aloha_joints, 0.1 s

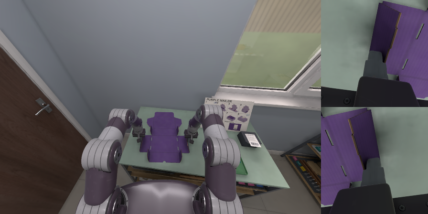R joints 7 50 25 83 -1 22 -4, 480 -240 71, 0 0 -100, -4 -100 0, 0. L joints -4 45 39 68 -1 28 4, 493 160 72, 0 1 -100, -2 -100 -1, 0. Torso joints 761. Base. Camera 26 -1 882, 73 -1 -69, -1 -100 0
[-0.070, 0.791, 0.672, 1.187, -0.014, 0.491, 0.062, 0.00, 0.119, 0.881, 0.430, 1.440, -0.011, 0.384, -0.074, 0.00, 0.761, 0.000, 0.000, 0.000]

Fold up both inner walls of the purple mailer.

[-0.103, 0.849, 0.671, 1.150, -0.008, 0.470, 0.089, 0.00, 0.083, 0.929, 0.436, 1.409, -0.003, 0.361, -0.046, 0.00, 0.761, 0.000, 0.000, 0.000]
